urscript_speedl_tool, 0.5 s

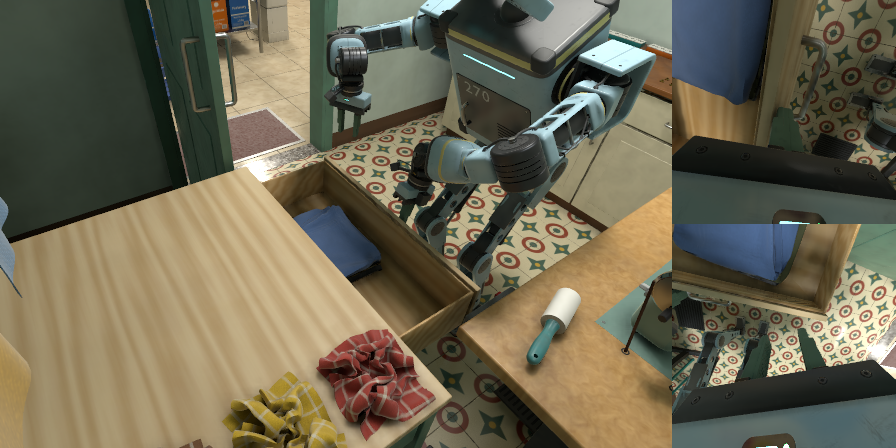R 66 679 1159, 0 100 -1, -87 1 50, 38. L 231 848 954, -22 97 -14, 80 26 55, 0. Base. Camera 974, 3 68 74, 100 -4 0

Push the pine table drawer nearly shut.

speedl(in_tool([0.004, -0.001, 0.000, -0.01, -0.01, 0.19]), a=5) # right
rq_move(166) # right
speedl(in_tool([0.000, -0.112, 0.032, 0.11, -0.01, 0.00]), a=5) # left
rq_move(254) # left
set_base([0.000, 0.000, 0.000])
